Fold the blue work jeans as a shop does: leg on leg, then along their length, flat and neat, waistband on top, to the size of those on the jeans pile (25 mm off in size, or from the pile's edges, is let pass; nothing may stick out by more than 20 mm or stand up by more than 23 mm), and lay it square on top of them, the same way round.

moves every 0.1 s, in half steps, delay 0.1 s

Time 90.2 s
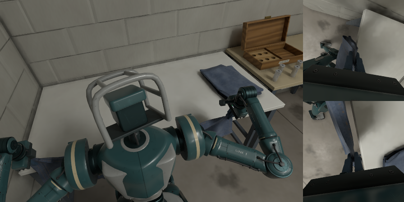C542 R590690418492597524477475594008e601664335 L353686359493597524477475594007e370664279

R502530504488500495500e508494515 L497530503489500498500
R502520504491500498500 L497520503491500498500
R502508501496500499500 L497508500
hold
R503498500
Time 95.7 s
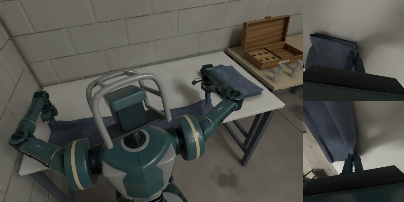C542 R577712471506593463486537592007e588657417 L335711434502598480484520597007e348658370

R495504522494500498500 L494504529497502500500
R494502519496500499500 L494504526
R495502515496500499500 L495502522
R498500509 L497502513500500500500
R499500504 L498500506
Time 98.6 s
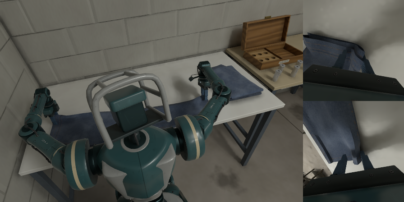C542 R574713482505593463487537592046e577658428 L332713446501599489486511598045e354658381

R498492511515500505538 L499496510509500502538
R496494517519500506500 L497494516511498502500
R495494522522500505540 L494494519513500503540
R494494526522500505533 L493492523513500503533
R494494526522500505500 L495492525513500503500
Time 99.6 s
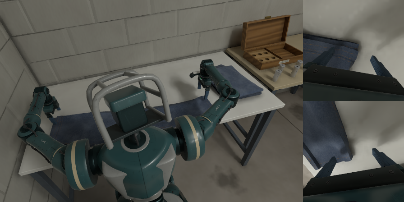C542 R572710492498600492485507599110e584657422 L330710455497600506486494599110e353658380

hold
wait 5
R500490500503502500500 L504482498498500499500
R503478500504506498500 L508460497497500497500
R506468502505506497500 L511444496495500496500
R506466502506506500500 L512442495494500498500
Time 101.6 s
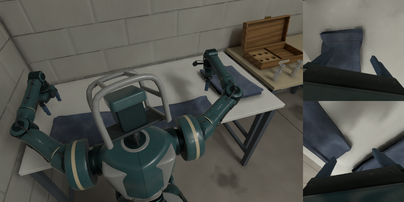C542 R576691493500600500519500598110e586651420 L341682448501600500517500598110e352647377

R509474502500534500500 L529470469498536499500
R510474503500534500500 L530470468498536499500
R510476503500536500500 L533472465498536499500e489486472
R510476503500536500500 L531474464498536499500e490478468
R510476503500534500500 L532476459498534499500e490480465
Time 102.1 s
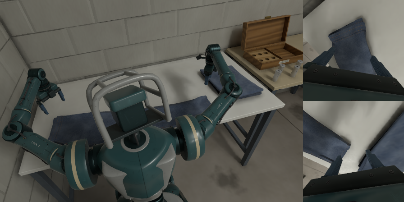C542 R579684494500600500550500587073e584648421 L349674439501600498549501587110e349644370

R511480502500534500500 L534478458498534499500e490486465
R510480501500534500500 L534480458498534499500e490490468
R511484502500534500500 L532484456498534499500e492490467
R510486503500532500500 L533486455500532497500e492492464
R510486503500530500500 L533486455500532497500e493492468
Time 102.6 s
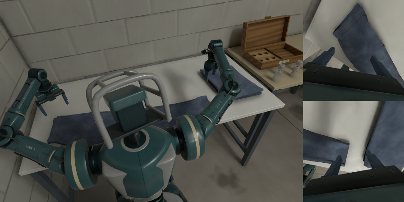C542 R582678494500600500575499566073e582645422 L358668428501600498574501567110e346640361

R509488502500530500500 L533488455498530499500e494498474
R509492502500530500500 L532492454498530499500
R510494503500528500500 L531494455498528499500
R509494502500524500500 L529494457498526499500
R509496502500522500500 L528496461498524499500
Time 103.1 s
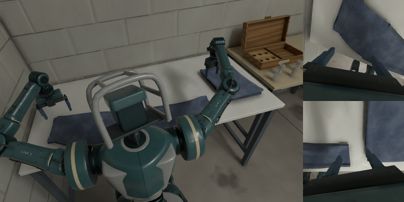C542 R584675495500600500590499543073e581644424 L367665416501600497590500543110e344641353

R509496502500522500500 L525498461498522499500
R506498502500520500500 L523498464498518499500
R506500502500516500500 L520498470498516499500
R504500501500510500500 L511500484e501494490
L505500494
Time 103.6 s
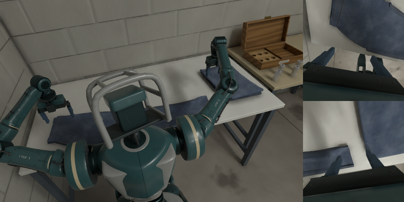C542 R586675496500600500597500525073e579643424 L374665406501600497597500525110e343642348

L500500500500500500500
hold
R498502499500500500507
R490508487
R482516472
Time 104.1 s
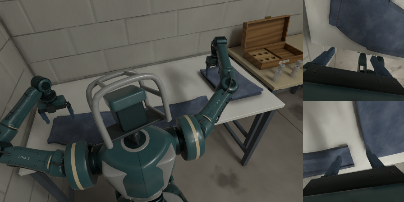C542 R586675495500600500597500523079e580643424 L374665405501600496597500524110e343641347

R477524459
R472530453
R471536451
R471540451
R471546451499498502500
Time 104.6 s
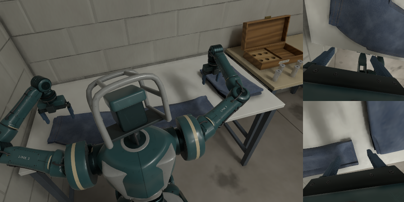C542 R579683484501600501597499523080e591649414 L374665405501600496597500524110e343641347

R472550453
R477554456
R481554460
R483556464
R488556468499500502500
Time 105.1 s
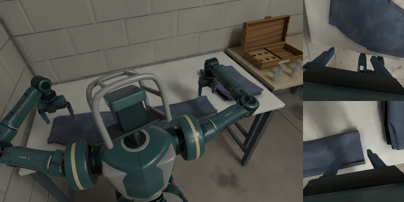C542 R573696472501600501597499524080e598654403 L374665405501600496597500524110e343641347

R491554474
R494552479
R496548483
R498540487
R498524493
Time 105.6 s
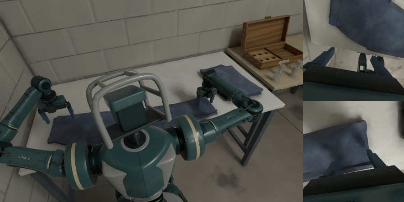C542 R571710466500600500597500524080e601656398 L374665405501600496597500524110e343641347

hold
hold
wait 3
R502500501
hold
hold
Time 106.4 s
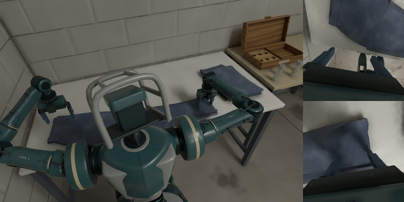C542 R571712466500600500597500524080e601657397 L374665405501600496597500524110e343641347

R499500502
hold
R500500500
R500504500
R500508500
R500510500
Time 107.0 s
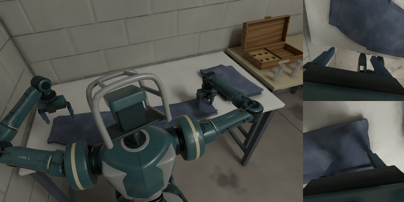C542 R571713466500600500597500524080e601657397 L374665405501600496597500524110e343641347

R500508500
R500508500
R500510500
R500510500
R500510500
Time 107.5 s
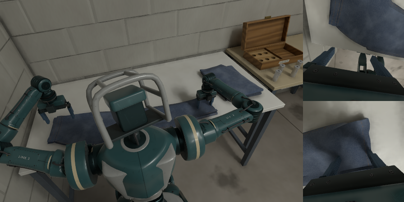C542 R571715466500600500597500524080e601657397 L374665405501600496597500524110e343641347

R500510500
R500512500
R500500500
hold
hold
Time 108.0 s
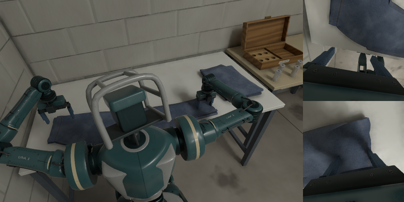C542 R571716466501600500597499524080e601657397 L374665405501600496597500524110e343641347

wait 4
R500506500
R500508500
hold
R498508499499500502490
R494508498
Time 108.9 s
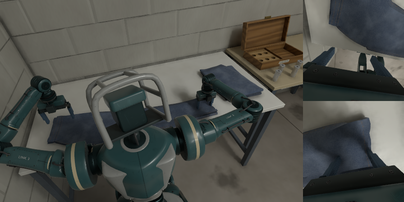C542 R571716466500600500597500524080e601657397 L374665405501600496597500524110e343641347

R490508497500500500490
R490510497500500500492
R490510497499500502490
R490510497499500502490
R490510497499500502490
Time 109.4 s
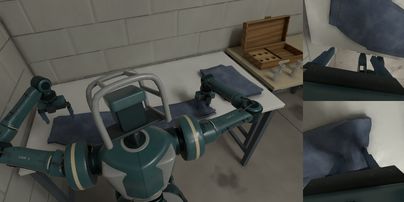C542 R569716466501600501597499524057e601657398 L374665405501600496597500524110e343641347

R490510497
R490510497497500500490
R487510497
R489510498499500502490
R488510495
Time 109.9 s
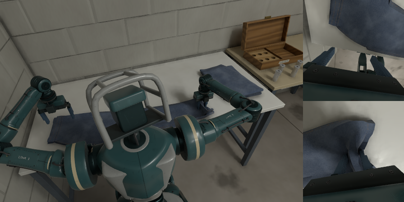C542 R566716465501600500597499523038e601657398 L374665405501600496597500524110e343641347

R490510497499500502490
R490510497
R490510497499500502490
R488510495499498502490
R490510497498498499492
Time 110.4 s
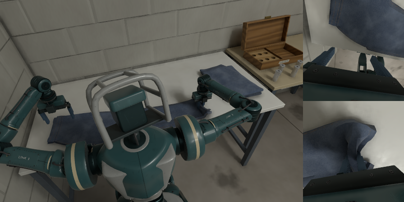C542 R563716464500600500597500523016e600657399 L374665405501600496597500524110e343641347

R494510498498500499492
R497510497499500502493
R498510499499500502493
R498510499499500502493
hold
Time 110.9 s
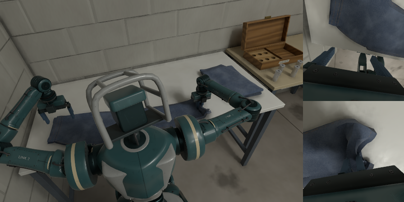C542 R562716464501600500597499524014e600658399 L374665405501600496597500524110e343641347

hold
R496492499499500504500
R493482496496500507500
R490470497497500510500
R487462497498498511500
R484456497497498513500
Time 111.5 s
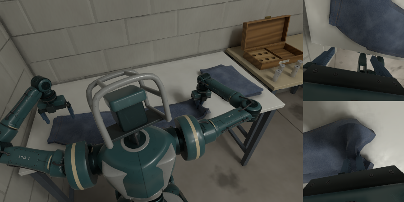C542 R561713464496600499597504523014e600657399 L374665405501600496597500524110e343641347

R481452494497500513500
R478448495495500515500
R475446495495500515500
R471446494495500515500
R470442492495500515500
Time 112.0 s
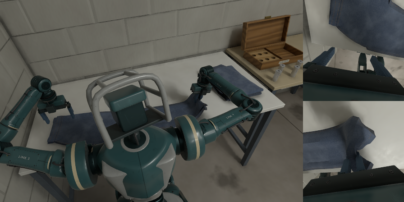C542 R556699462483598496596517524014e600656399 L374665405501600496597500524110e343641347

R467440490497500510500
R462438489498500506500
R455436488
R449432488501500498500
R445434484501500496500
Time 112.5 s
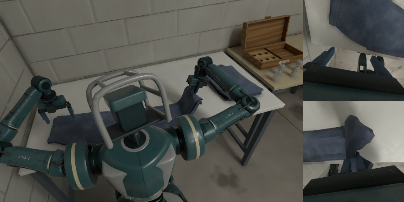C542 R546683460475597494594525523014e598654404 L374665405501600496597500524110e343641347

R442436485e473474538
R442442485500500497500
R442448485501500496500
R442458485501498493500
R442468485502500491500
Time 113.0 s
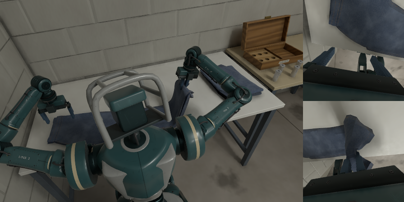C542 R530667456479598495595522523014e591648414 L374665405501600496597500524110e343641347

R444474486502500489500e463462531
R445476487502500489500e465450523
R448478487502500489500e462448520
R451482487505500488500e462452517
R454486487503500490500e464458514
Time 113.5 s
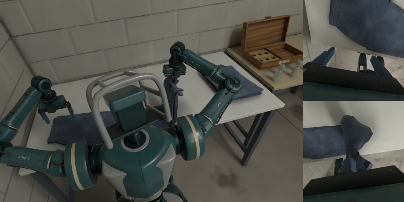C542 R515660453490599497597511523014e581637422 L374665405501600496597500524110e343641347

R455488488502500491500e464458511
R461492490502500491500e467462508
R468496491502500491500e467468508
R481498494
hold
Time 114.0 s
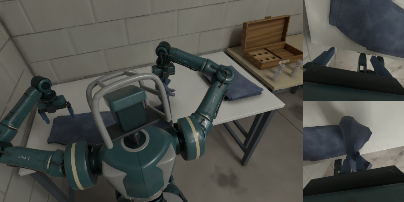C542 R504657450499600499597501524014e571627425 L374665405501600496597500524110e343641347

hold
hold
hold
hold
hold
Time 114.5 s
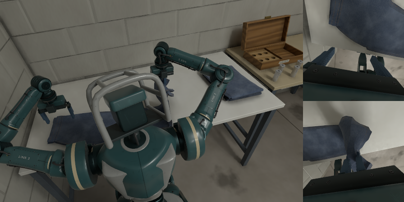C542 R504657450499600500597501524014e571626425 L374665405501600496597500524110e343641347

hold
R498500499
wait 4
R491506498501500496500
R483516496501500493500
R474522494502500491500
R471524494502500491500
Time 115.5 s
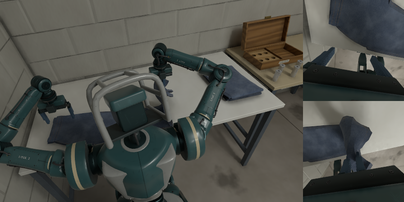C542 R502659449502600500597498524014e569626426 L374665405501600496597500524110e343641347

R468528494503500490500
R467532493502500489500
R465534491503500487500
R462534492503500487500e451480511
R461536493503498487500e448472505
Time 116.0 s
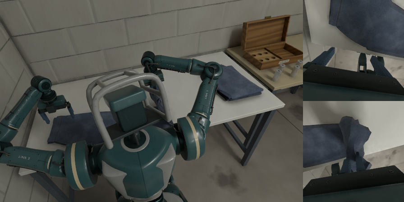C542 R493667447513599503596487523014e559625431 L374665405501600496597500524110e343641347

R461538493503500487500e444482510
R462542492505500485500
R462544492506500484500
R462544492504500483500
R462544492503500484500
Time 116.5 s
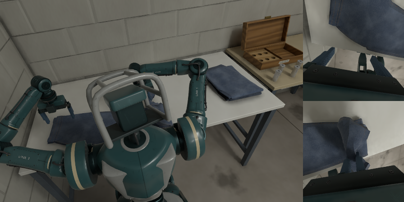C542 R483678445526596506593473523014e543621434 L374665405501600496597500524110e343641347

R462546492503500484500
R464546493506500484500
R464544493506500484494
R466544494505500485494
R467544493505500485495e428508491
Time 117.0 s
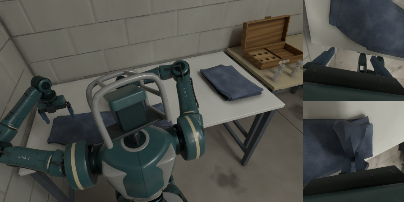C542 R473690443541591510588458522011e524625437 L374665405501600496597500524110e343641347

R467540493505500485495e428500483
R470536492503500487495e434508485
R473536495503500487500
R474534496503500487500
R475530495502500489500
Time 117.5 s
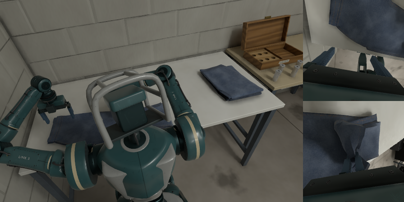C542 R464701442553584512581445520011e506628434 L374665405501600496597500524110e343641347

R478526495502498491500
R484522497504498493500
R491514498
R496504499
hold
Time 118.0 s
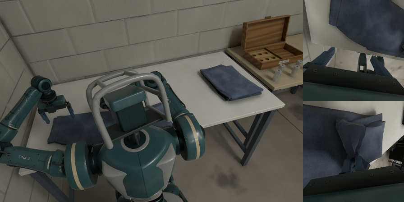C542 R460707441560579515576438519011e496634432 L374665405501600496597500524110e343641347

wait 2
R496494499499500502513
R491488498499502504526
R487482497498502509500
R484482497497500510527
R483484496497500510500
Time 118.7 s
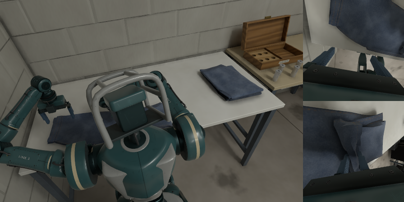C542 R458705440557581513579442519031e496633432 L374665405501600496597500524110e343641347

R478488495497500510518
R474488494497500513500
R472490492497500513509
R470488492497500513500
R470488492497500513507
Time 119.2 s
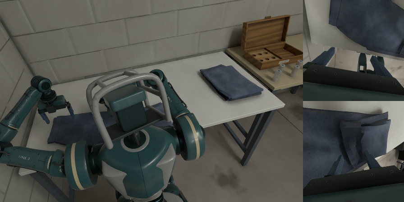C542 R452702439548587511585451521067e497631432 L374665405501600496597500524110e343641347

R470486492497500513500
R471484491497500513506
R472482492497500513500
R473482495498500511500
R473482495497500510500
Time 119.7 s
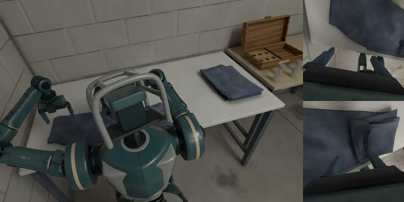C542 R444698437537593508590462522080e497630431 L374665405501600496597500524110e343641347

R475482492498500509500
R478482495498500509500
R481484494498500509500
R483486496498500509500
R485488495
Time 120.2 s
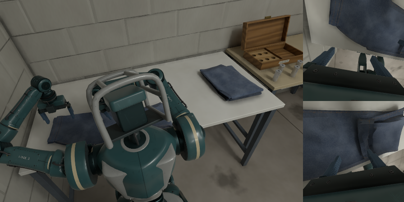C542 R437693435529596506593471523080e496629430 L374665405501600496597500524110e343641347

R491492498499500504500
hold
R502500501500500500500
hold
hold
